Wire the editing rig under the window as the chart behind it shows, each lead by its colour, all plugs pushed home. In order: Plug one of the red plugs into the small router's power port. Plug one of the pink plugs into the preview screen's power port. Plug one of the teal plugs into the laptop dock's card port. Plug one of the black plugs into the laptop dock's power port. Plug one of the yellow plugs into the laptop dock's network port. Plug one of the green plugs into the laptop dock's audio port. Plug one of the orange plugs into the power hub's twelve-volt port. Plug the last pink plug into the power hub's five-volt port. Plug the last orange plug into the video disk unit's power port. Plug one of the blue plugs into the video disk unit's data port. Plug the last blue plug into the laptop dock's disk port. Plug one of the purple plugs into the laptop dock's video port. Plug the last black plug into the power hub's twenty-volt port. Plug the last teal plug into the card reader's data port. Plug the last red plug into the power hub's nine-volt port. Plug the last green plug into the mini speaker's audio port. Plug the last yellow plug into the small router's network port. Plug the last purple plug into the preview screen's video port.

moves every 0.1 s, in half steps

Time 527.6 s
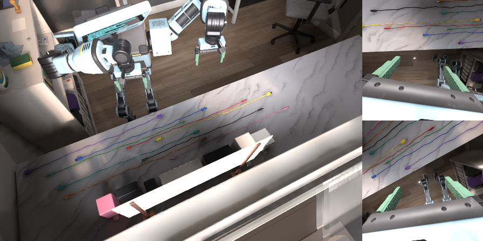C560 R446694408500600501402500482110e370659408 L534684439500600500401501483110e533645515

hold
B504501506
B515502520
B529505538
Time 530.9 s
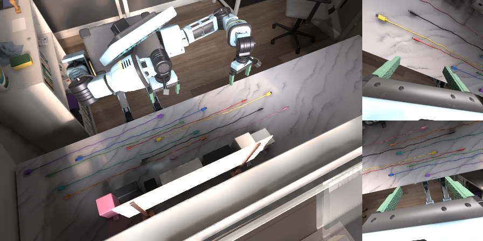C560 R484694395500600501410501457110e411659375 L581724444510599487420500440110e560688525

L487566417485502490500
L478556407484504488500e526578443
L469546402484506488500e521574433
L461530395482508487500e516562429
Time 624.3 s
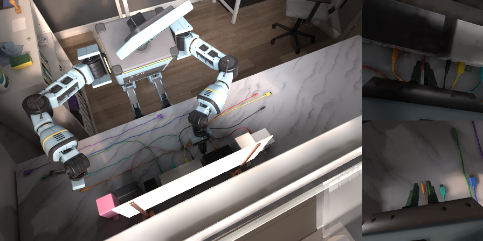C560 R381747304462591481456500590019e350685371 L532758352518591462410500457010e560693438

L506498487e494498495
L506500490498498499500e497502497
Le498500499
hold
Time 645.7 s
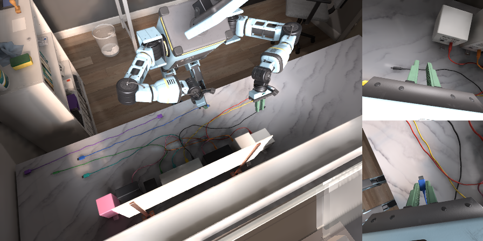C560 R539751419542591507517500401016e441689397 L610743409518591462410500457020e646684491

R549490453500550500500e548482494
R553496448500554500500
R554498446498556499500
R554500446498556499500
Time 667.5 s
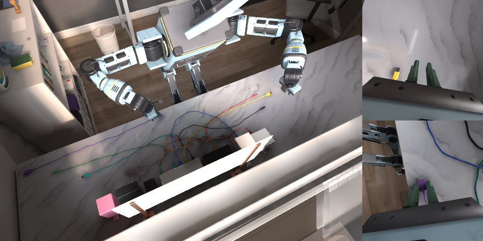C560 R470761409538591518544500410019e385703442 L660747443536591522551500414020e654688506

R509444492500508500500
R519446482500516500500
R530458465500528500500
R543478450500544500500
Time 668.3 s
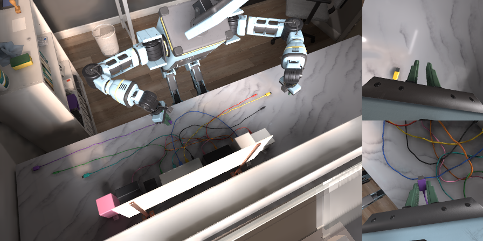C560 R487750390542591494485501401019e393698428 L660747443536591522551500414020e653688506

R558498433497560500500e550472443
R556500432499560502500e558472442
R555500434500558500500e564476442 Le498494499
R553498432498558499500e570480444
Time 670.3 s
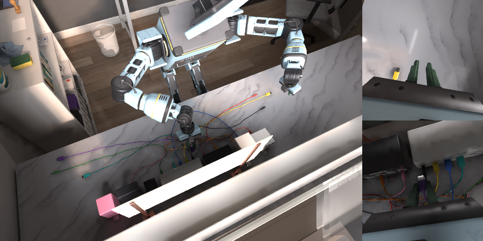C560 R517750353518591462410500457019e435687399 L660747443536591522551500414020e653688506

B499491500
B499484500
B499478500
B499473500
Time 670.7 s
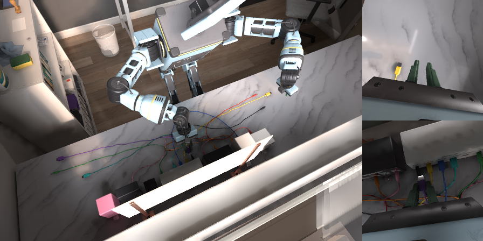C560 R511750350518591462410500457019e429687396 L654747441536591522551500414020e648688504

B498469500
B498467500
B498466500
B498466500
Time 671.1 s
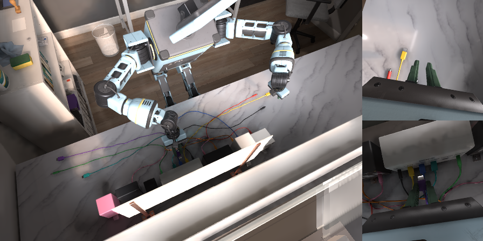C560 R500750346518591462410500457019e416687391 L642747436536591522551500414020e634688498

B498467500
B498470500
B499475500
B499480500
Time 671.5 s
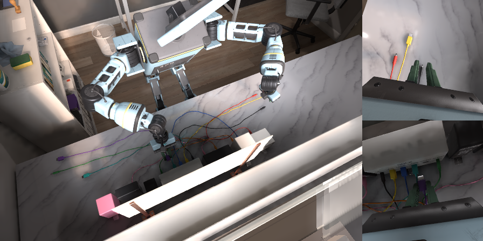C560 R485751340518591462410500457019e404687386 L628747431537591522551500414020e622688494

B499485500
B499491500
hold
hold
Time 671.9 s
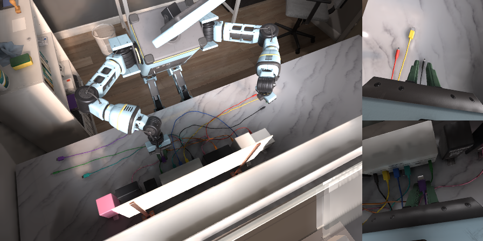C560 R481751338518591462410500457019e399687385 L624747429537591522551500414020e618688492

hold
hold
hold
hold
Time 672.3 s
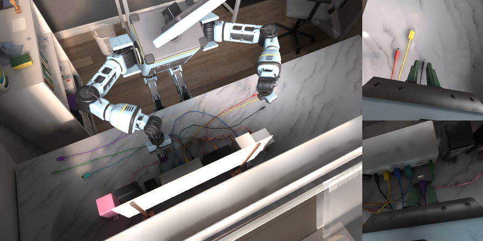C560 R482750339518591462410500457019e400687385 L624747429536591522551500414020e618688492

hold
hold
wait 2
R504506493
R507514485
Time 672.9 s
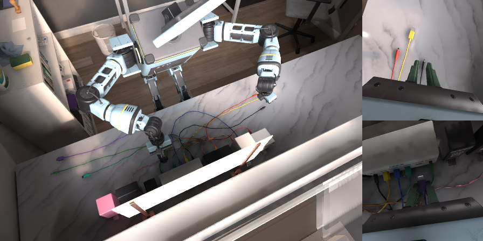C560 R482751338518591462410500457019e400688385 L624747429536591522551500414020e618688492

R512522476
R516528469
R514524472
R510516479
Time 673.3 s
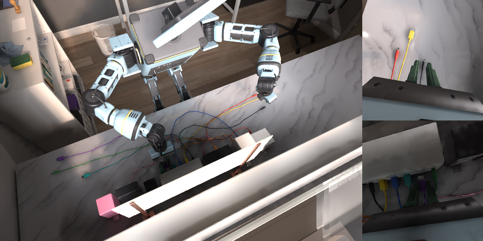C560 R485757332518591462410500457019e405691383 L624747429536591522551500414020e618688492

R507508485
R507502485
R506500487
R505500488
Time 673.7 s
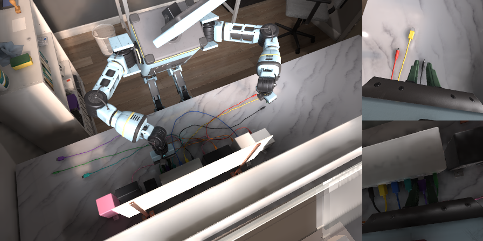C560 R486757329518591462410500457019e407692382 L624747429536591522551500414020e618688492

hold
hold
hold
R506498487 L501514496
R511498478 L501530490
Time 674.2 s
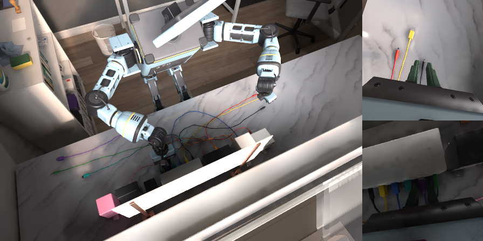C560 R487757328518591463410500457019e409692382 L624748429536591522551500414020e618688492

R510498479 L500552484500498500500
L500568482
R501498496 L499564489
R500498500 L500550494
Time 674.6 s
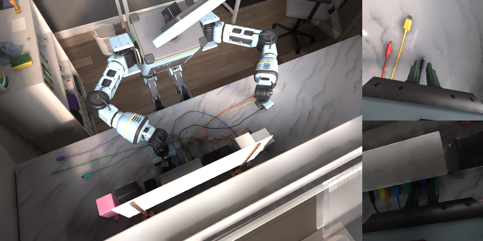C560 R487757327517591463410500457019e410692382 L624760426536591522552500415020e617694488

R499498502e493492502 L501532498e498508493
L500518500
hold
hold
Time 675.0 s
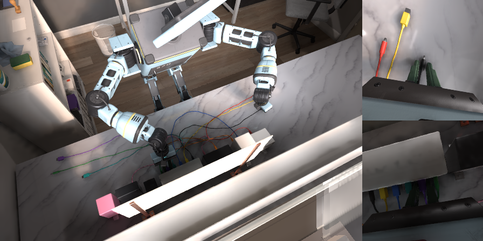C560 R487757327518591462410500457019e409691382 L625764426536590522552500415019e617695487

R500500500 L499504502
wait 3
R500500500500500500510 L499504502500500500481
R500500500500500500508
L500504500
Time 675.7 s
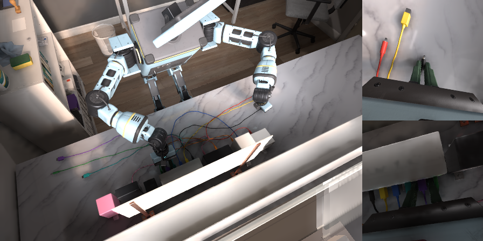C560 R487757327518591462410500457027e409691382 L624764426537590522552500415010e617695487

hold
R500498500 L501502498
R499494502 L501498498
R496486507 L501484498
R493472518 L498460499
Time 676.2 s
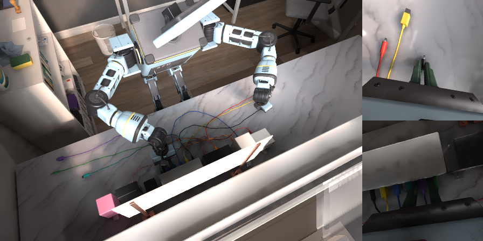C560 R487756328518591462410500457027e408691382 L624763426537590522552500415010e617694487

R481460528500504500500 L491444495500504500500
R461458535500510500500 L475442483500514500500
R437464530500520500500 L454454468502526501500
R409478511500534500500e432486526 L427472450500538500500e483478462
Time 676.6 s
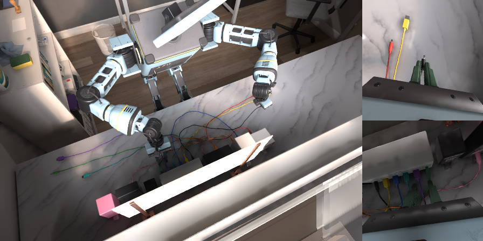C560 R478747335515591460407500464027e399687385 L619752422538591518543500410010e616690486

R387492492500546500500e434494527 L411490438500548500500e475482449
R376500485500554500500e435502529 L401496431500554500500e468488443
R371502481502556501500e440508530 L397500429500556500500e466492439
R372500479502556501500e445508529 L397500429500556500500e460496442
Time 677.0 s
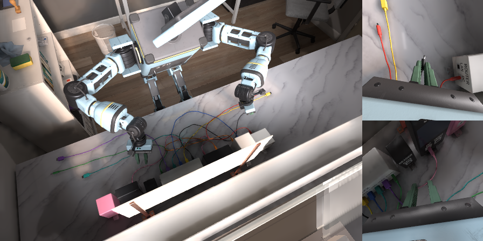C560 R452746332499591458400500502027e385687391 L598750408543590502505500400010e610687474

R372500479500558500500e451510529 L397500429500556500500e459498441
R372500479500558500500e454512529 L394498430499556502500e459498443
R371502481502556501500e461510527 L394500430499556502500e453500444
R371502481500556503500e465510525 L397500429500556500500e452500445
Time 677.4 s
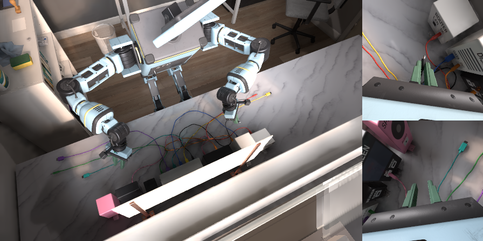C560 R424746327482591462410500543027e375689398 L575750392540590484463500407010e600686461

R373500482499558502500e472512520 L396500431500556500500e450502448
R373500482499558502500e477508517 L394498430499556502500e447502451
R377500483500554500500e484506513 L394500430499556502500e444504454
R390502484500548500500e491504508 L396500431500554500500e440510456
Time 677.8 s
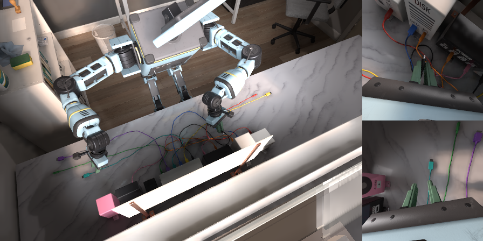C560 R396747324468591473436500577027e369691402 L553750377530591470428500431010e587687450

R413500488500540503500 L406502434500550500500e440514459
R447498494500524503500e499498502 L429506441499540502500e451516468
R476498497499510502500e500496500 L457512449499528502500e462518477
L484514460499514502500e475516486
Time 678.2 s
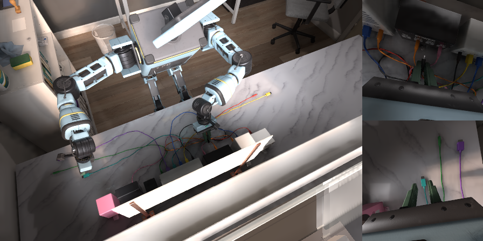C560 R383746322463591480453500588027e369691402 L536751364519591462410500455010e576690442

L502518473e485518490
R501500498500500500500 L507510482e494506498
L505504494498500499500
L501500498
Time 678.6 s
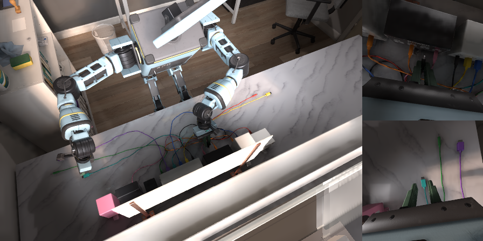C560 R383747322463591480453500588027e369692402 L537753360518591462410500457010e573692441

hold
R500500500
hold
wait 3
R501500498
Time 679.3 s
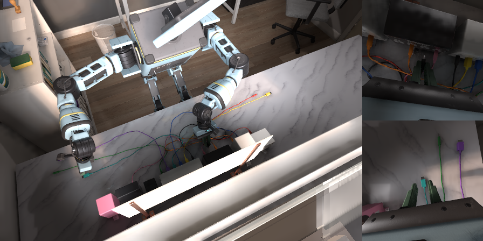C560 R383747322463591480453500588027e369692402 L537754360518590462410500457010e573692441

R503500497
hold
hold
hold
L505506494
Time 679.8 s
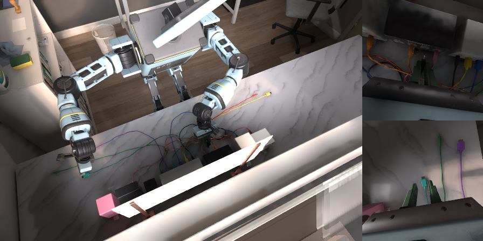C560 R383747321463591480453500588027e370692402 L537754360518590462410500457010e573692441

L509514487
L510518485
L509516487
L509510487
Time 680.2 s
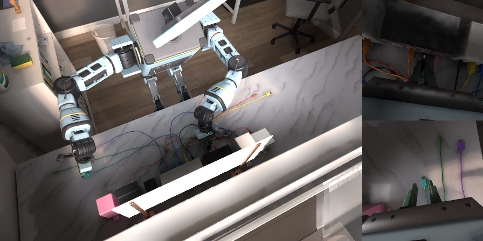C560 R383747321463591480453500588027e370692402 L539757357518591462410500457010e572695440

L506504487
L506500487
L505500488
L505500491
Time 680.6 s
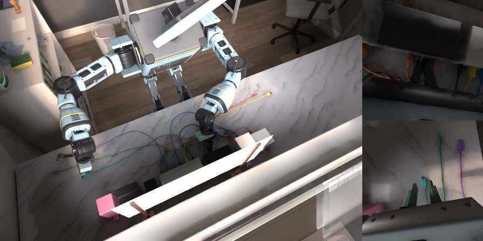C560 R383747322463591480453500588027e370692402 L540758355518591462410500457010e571696440

hold
hold
R500514500500502500497 L507500485
R498530499500504500497 L511500478
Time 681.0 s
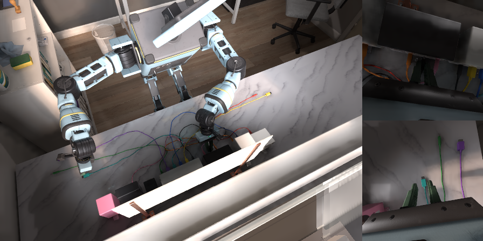C560 R383747322463591480454500589024e370692402 L540757354518591463410500457010e570697439

R498554496500504500500 L510500479
R497570495500504500500 L507500485
R497564497500504500500 L504500495
R500548497 L500498500
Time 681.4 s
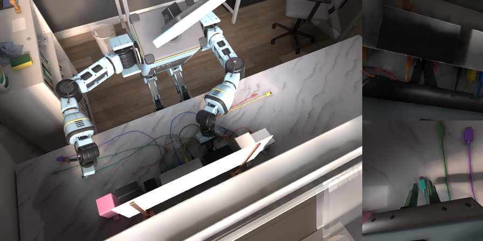C560 R383760321462591482457500590024e371695400 L541758353518591463410500457010e570697439

R501530498
R502516501 L499498502
R500506500
hold
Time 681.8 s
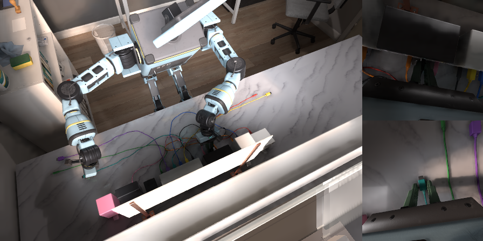C560 R383764321462591481457501590024e372697399 L541758353518590461410500457010e570697439

hold
R499506502503500500476 L499498502502500501510
hold
hold
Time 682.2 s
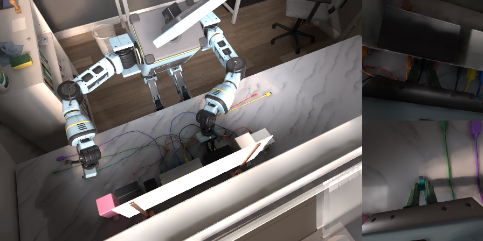C560 R383764321462591482457500590016e372697399 L541757353518591462410500457020e570697439

hold
R497502503 L500498500
R497496503 L500496500
R499480502500500500500 L498486506
R503454500e493484505 L493472515
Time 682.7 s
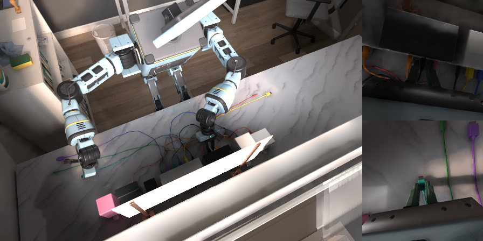C560 R383761321462591482457500590016e371696400 L540755354518591462410500457020e571696440

R511442502500492500500e493480505 L491462532500498500500
R529444504500482500500e493482508 L494458553500494500500
R550460504500470500500e498488506 L512466569500484500500
R573480505500456500500e497490503 L538480578500470500500e555472532
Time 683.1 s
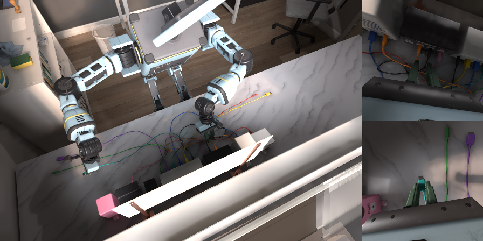C560 R389751322465591477446500584016e370692401 L540747364520590462412500452020e578689444

R590492506500446500500 L564492585503460500500e559474538
R597496507500442500500 L577496588502454501500e563480547
R597500507501442498500 L585500592500450500500e565490551
R598500509501442498500 L587502592501448498500e562494554
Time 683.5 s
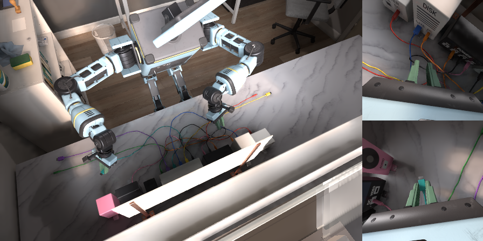C560 R412750323479591463413500549016e371691400 L558746386532590472436499423020e592685453

R598500509501442498500 L586502590503448500500e556494554
R598498509500440500500 L585502592502450501500e555496558
R597500510500440500500e519498484 L586502593502450501500e554498566
R599500511501442498500 L586504593503448500500e552498569
